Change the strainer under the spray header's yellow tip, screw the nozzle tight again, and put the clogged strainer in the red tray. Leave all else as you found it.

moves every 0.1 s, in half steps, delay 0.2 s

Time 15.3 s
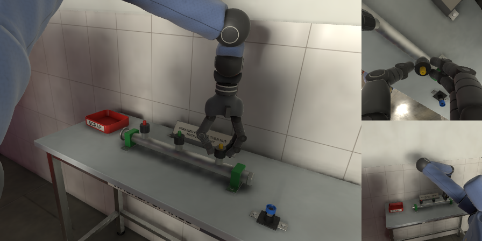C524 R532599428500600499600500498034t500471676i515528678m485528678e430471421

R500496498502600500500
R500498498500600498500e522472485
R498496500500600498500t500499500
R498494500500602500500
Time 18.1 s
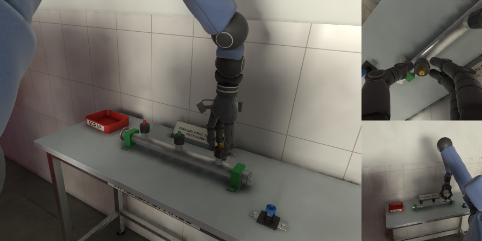C524 R532598427500600500477500597036t500470676i515528678m485529678e458433392

R498498498500496500500
Rt500504500i500495500m500495500
R498496498500492500500t500499500i500495500m500495500
R498496498500480500500t500500501i500499500m500499500
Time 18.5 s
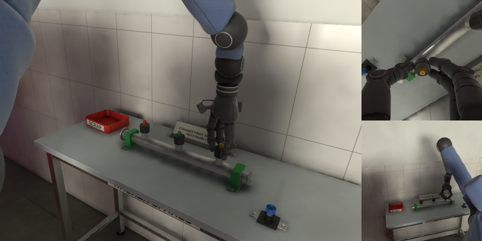C524 R533599427500600500475500597029t500473676i515524678m485525678e458433393

R500496498500448500500t500505499i500497499m500497499
R500496498500416500500t500510497i500494497m500495498e485526530
R500496498500400500500t500512495i500491496m500492497
R500496498500398500500t500511496i500491497
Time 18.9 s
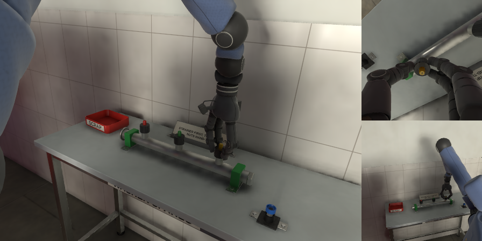C524 R533598427500600500457500590028t500473677i515523679m485523678e456435395

R500496500500396500500t500512496i500490497m500492497
R500494500500396500500m500492498e483534530
R500494500502396500500
R500494500502396500500
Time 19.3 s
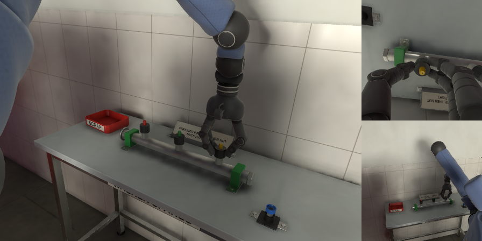C524 R533599427500600500407500537025t500474676i515522678m485522677e449441401

R498494500500396500500
R498496502500398500500e483538530
R498494502500398500500
R498494500500396500500
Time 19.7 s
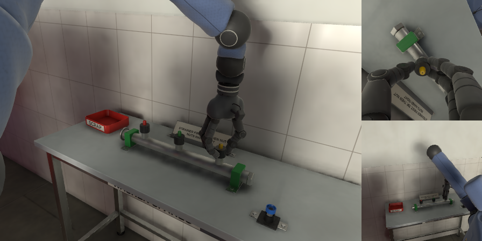C524 R533599428500600500408500462025t500475676i515522678m485523678e443448407

R496496499500396500500e486538526
R496494499502400500500
R496494499502402500500
R496494497500400500500e488538523
